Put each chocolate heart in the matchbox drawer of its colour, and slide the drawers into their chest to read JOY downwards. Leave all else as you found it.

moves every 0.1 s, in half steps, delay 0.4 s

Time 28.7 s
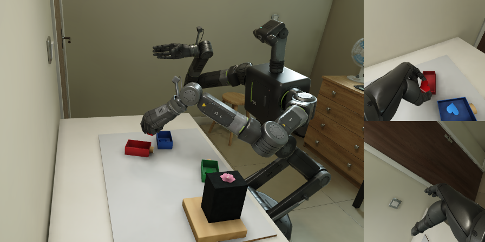C526 R485575604435501424425514564096t515488623i521606624m504606625r487607622l472604602e529634671 L478627494488594532593499538017t515477624i515432625m507457565r490459558l479459552e578609474

hold
hold
hold
L504522499e505508496
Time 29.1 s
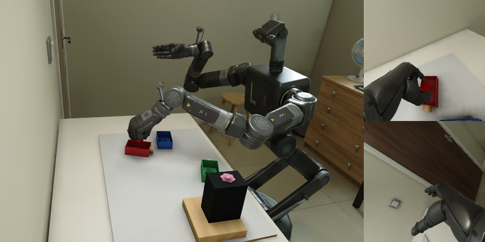C526 R485575604435501424425514564096t515488623i521606624m504606625r487607622l472604602e529634671 L471635493489596524591500541018t515477624i515432625m507456564r490458557l479459552e574611478

L504544499e506518495
L504548499
L503532500
L503516500
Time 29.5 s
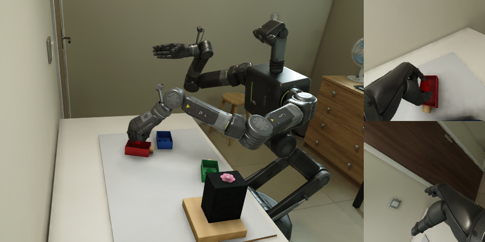C526 R485575604435501424425514564096t515488623i521606624m504606625r487607622l472604602e529634671 L471636493490597523591500541018t515477624i515432625m507456564r490458557l479459552e575611478

hold
hold
hold
hold
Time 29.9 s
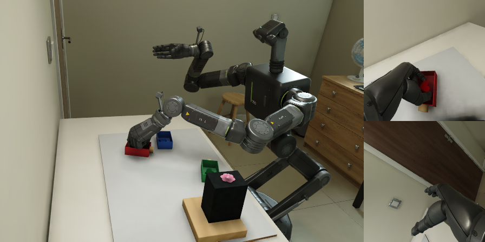C526 R485575604435501424425514564096t515488623i521606624m504606625r487607622l472604602e529634671 L472645493490597523591500541018t515477624i515432625m507456564r490458557l479459552e576615477

L500496500t501494499i500505499
Lt500498500i500502500
L501496502497500500500t500501500i500499500
Lt500501500
L503496500500500500500t500502500i500498500
L503492498503500500500t500502500
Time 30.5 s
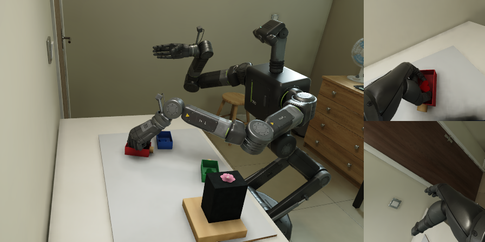C526 R485575604435501424425514564096t515488623i521606624m504606625r487607622l472604602e529634671 L472645493490597523591500541018t515477624i515432625m507456564r490458557l479459552e576614477

L503472498
L504450502500500503500i500498500m500501504r500500502l500501502
L509434513491502514500i500498500m500500506
L516432523480502527500m500500506r500502506l500501505
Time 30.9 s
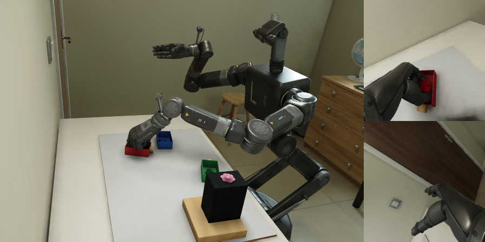C526 R485575604435501424425514564096t515488623i521606624m504606625r487607622l472604602e529634671 L472645493490597523591500541021t515479624i515430625m507456564r490458557l479459552e576614478

L521442532470502537500i500499500m500500506
L524460540465502540500r500499503
L528474552459504535500r500500502l500500502e520504483
L532480561453506524500r500500502
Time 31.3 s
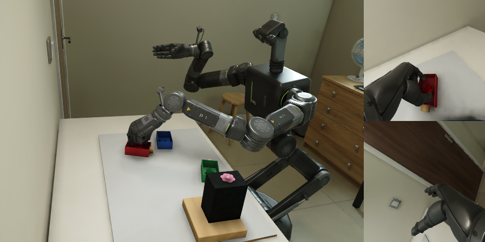C526 R485575604435501424425514564096t515488623i521606624m504606625r487607622l472604602e529634671 L472635494484597519591507540023t515480624i515428625m507456569r490458559l478460554e578611475

L532482571449506505500
L531490574449506485500l501500501
L527494574453504470500m500500501r500500501
L526500570459502461500l501501501
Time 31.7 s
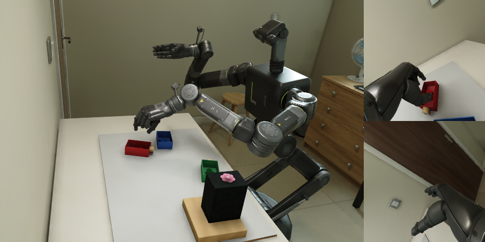C526 R485575604435501424425514564096t515488623i521606624m504606625r487607622l472604602e529634671 L476627502460591495586540532023t515480624i515427625m507457573r490459564l478460558e582612471

L524504564463502455500
L522510558465500452500e446454579
L519516553466498450500
L518522549471496450500
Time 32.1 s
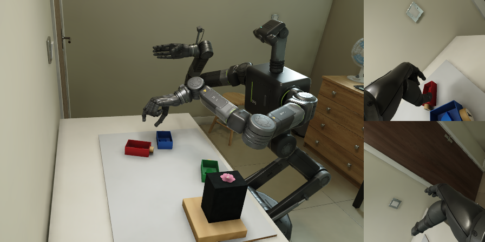C526 R485575604435501424425514564096t515488623i521606624m504606625r487607622l472604602e529634671 L482626516469589465592537515023t515480624i515427625m507457574r490459566l479460559e572605481

L518530541473496450500
L516538533477496452500
L515544517484496465500
L512542503491496477500
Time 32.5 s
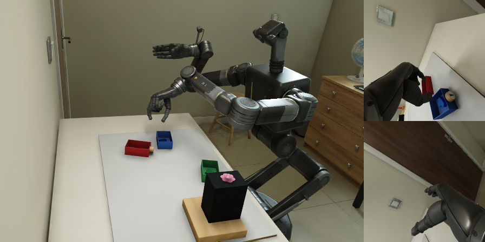C526 R485575605435501424425514564096t515488623i521606624m504606625r487607622l472604602e529634670 L487628527499583444599508510023t515480624i515427625m507457574r490459566l479461560e561597498

L509528496
hold
hold
L502496499500500500500
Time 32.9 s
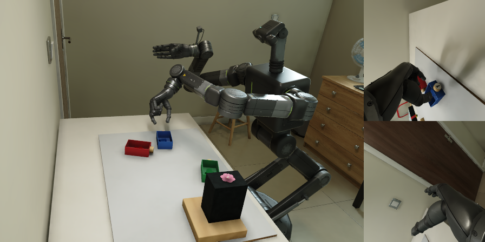C526 R485575605435501424425514564096t515488623i521606624m504606625r487607622l472604602e529634670 L491636532524570433597480514023t515480624i515427625m507457574r490459566l479461560e557599510

hold
hold
L506508491t500497500i500503500
L508518484t501493499i501507499m500500497r500500498l500499498
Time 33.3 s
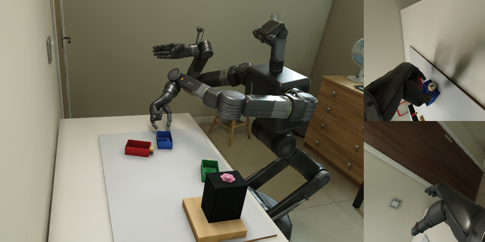C526 R485575604435501424425514564096t515488623i521606624m504606625r487607622l472604602e529634670 L492639532526569433596477514023t515480624i515427625m507457574r490459566l479461560e557600511

L510524480t500498500i500502500m499500500r500501500l500500499
L509522481t500501500i500498500
L508518487m500500502r500500501l500500501
L507514490
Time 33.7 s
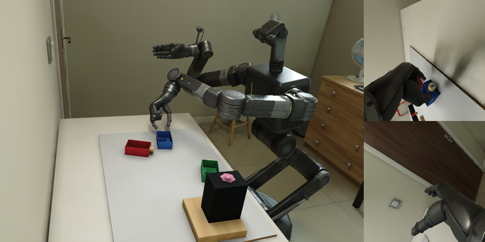C526 R485575605435501424425514564096t515488623i521606624m504606625r487607622l472604602e529634670 L492640531526569432596477514021t515478624i515428625m507457574r490459566l479461560e557601509

L504506495
hold
L502498499
hold
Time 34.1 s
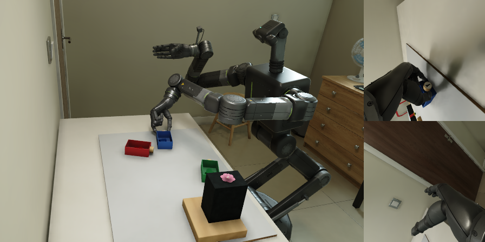C526 R485575604435501424425514564096t515488623i521606624m504606625r487607622l472604602e529634670 L493644528526569432596477514020t515478624i515428625m506457574r490460566l479461559e558603506

hold
hold
hold
L503498498
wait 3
Lt500495500i499504500
hold
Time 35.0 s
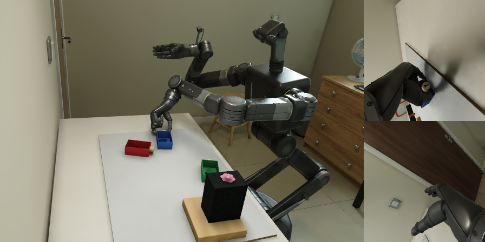C526 R485575605435501424425514564096t515488623i521606624m504606625r487607622l472604602e529634670 L493645527526569432596477514021t515478624i515428625m506457575r490460566l478461560e558604506

Lt500495500i500505500
Lt500496500i500505500
Lt500497500i500505500
Lt500497500i500505500
Lt500499499i500503499
Lt500493498i501508498m500500498r500500498l501500499
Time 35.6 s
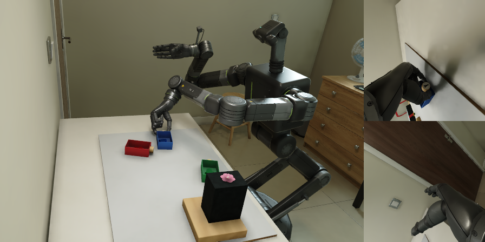C526 R485575605435501424425514564096t515488623i521606624m504606625r487607622l472604602e529634670 L493645527526569432596477514013t515473624i515432625m506457575r490460566l478461560e558604506

Lt501487496i502512496m500500497r500500497l501500497
Lt501486496i502513496m500500497r500500497
L506484495t501486496i502513496m500500497r500500497l501500497e502486496
L510460493500502500500m500500497r500500497
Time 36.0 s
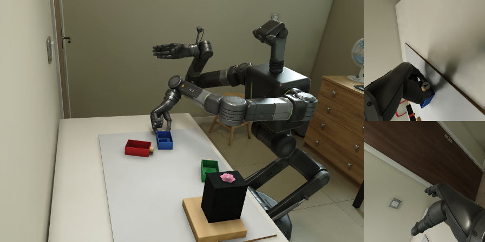C526 R485575605435501424425514564096t515488623i521606624m504606625r487607622l472604602e529634670 L493645527526569432596477514010t515472624i515436625m506457574r490460566l479461559e558604506

L524442478498508501500m500500497r500500497l500500498
L544440458497516500500m500500497r500500497l500500498
L566450437496522501500e551452406
L579464425494526499500m500500497r500499497l500499498e569454391
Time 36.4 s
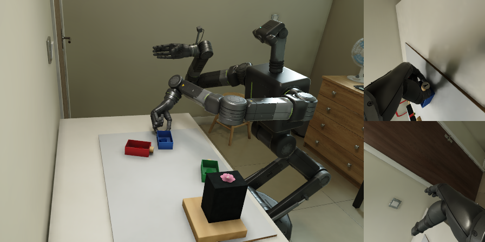C526 R485575605435501424425514564096t515488623i521606624m504606625r487607622l472604602e529634670 L494642527526569432596477514009t515470624i515437625m507456570r490460562l479461556e558601505

L586476420494530499500e580472390
L586486418494530499500m500500497l500499498e590492392
L584488419493530500500e602496399
L586494418493530500500m500499498r500499499l500499499e615502404
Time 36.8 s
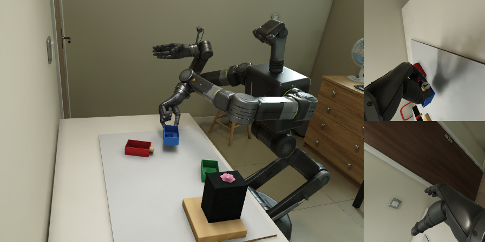C526 R485575604435501424425514564096t515488623i521606624m504606625r487607622l472604602e529633671 L505632516515567427598478500009t515470624i515437625m507456567r490460559l479460553e568593488

L588496416494530499500
L588498416496530501500
L586498418494530502500r499499499
L586502415494530502500
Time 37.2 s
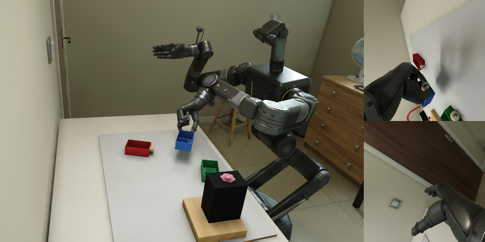C526 R485575604435501424425514564096t515488623i521606624m504606625r487607622l472604602e529634671 L521630499498563422595478480009t515470624i515437625m507456564r490459557l478459552e589592466

L586504415494530502500
L586504415494530502500
L586504418495530504500
L585506416495530504500
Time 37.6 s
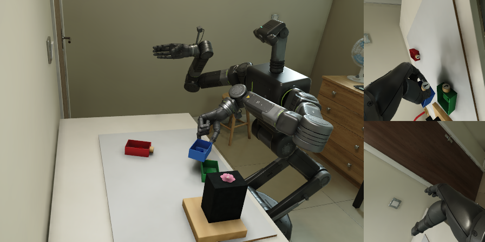C526 R485575604435501424425514564096t515488623i521606624m504606625r487607622l472604602e529634671 L538630482481560422589478461009t515470624i515437625m507455563r490458556l478459551e620596452

L585510416495530504500
L585512416495530504500e651520571
L583512417495530504500e627520573
L580514420495530504500
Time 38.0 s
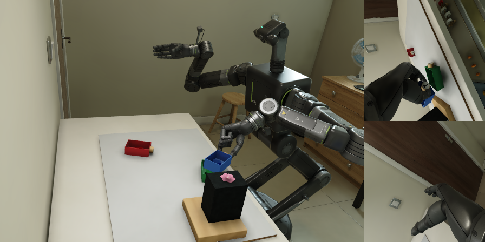C526 R485575604435501424425514564096t515488623i521606624m504606625r487607622l472604602e529634671 L554631465463557426579478443009t515470624i515437625m507455563r490458556l478459551e660603454

L575516423494528505500
L572524423495528504500e547526545
L564524421496528505500e527544530
L543524427496528505500
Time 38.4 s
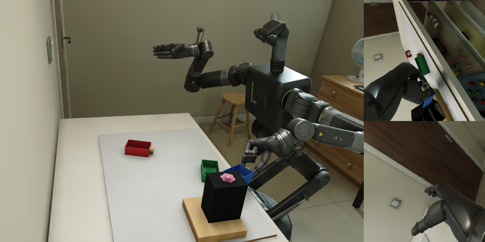C526 R485574604435501424425514564096t515488623i521606624m504606625r487607622l472604602e529633671 L571634448447553434566478428009t515470624i515437625m507455563r490458556l478459551e687606468

L518522437496522505500
L492518459497514502500
L479510478
L482502493499502498500
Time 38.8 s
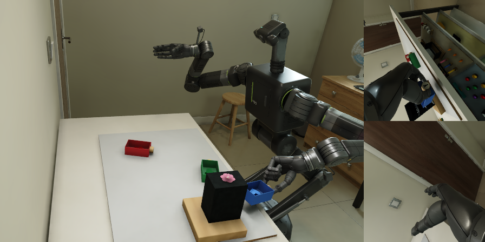C526 R486575604435501424425514564096t515488623i521606624m504606625r487607622l472604602e529634671 L583639433434550444553478418009t515470624i515437625m507455563r490458556l478459551e693613475

hold
hold
hold
hold
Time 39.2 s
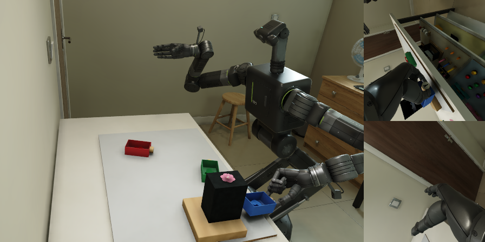C526 R485575604435501424425514564096t515488623i521606624m504606625r487607622l472604602e529634671 L581642427429548448547478415009t515470624i515437625m507455563r490458556l478459551e689614471

hold
L496498505
hold
Lt502487496r500499500
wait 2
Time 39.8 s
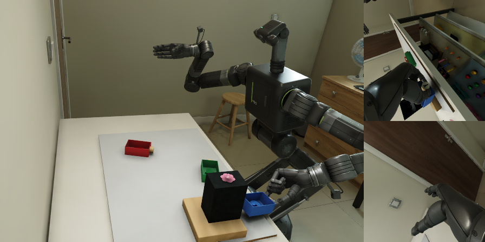C526 R485575604435501424425514564096t515488623i521606624m504606625r487607622l472604602e529634671 L581642427430549448547478415009t515470624i515437625m507455563r490458556l478459551e689614471

L490498497497502502500
L482498493494502502500
L480500493
L485502496
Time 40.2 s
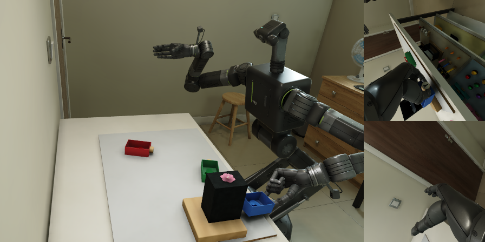C526 R485575604435501424425514564096t515488623i521606624m504606625r487607622l472604602e529634671 L581642427430549448547478415009t516470624i515437625m507455563r490457556l478459551e689614471

L490504500
L494504505
L495504506
L496502508
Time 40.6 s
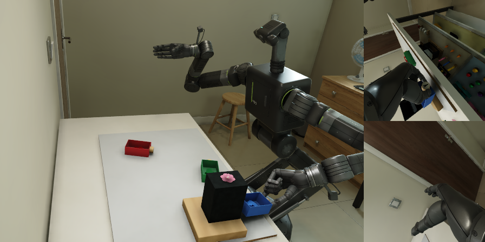C526 R485575604435501424425514564096t515488623i521606624m504606625r487607622l472604602e529634671 L577642425429547448547476415009t516470624i515437625m507455563r490457556l478459551e686613469

L496498508502502496500
L495490506504502492500
L493484500505504489500
L491482494505508486500
